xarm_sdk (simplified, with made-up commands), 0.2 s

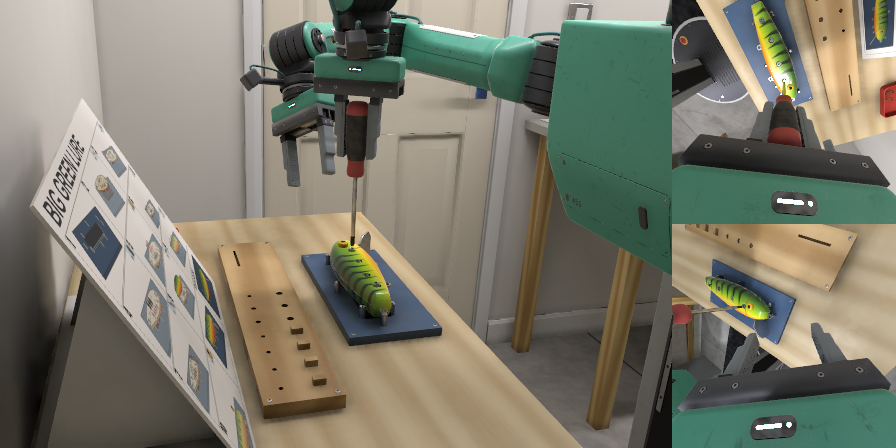R 514 -239 111, 0 50 -86, 50 -75 -44, 70. L 484 -100 183, 0 0 -100, 85 -52 0, 29. Base. Camera 747 725 387, -26 -90 -34, -96 27 3
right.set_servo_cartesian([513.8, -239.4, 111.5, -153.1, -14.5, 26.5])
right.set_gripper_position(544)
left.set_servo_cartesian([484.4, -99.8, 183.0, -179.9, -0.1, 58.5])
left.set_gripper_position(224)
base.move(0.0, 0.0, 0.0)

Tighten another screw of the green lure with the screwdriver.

right.set_servo_cartesian([513.7, -239.6, 111.3, -153.1, -14.6, 26.5])
left.set_servo_cartesian([484.7, -100.2, 183.0, -179.9, -0.2, 58.5])
left.set_gripper_position(144)
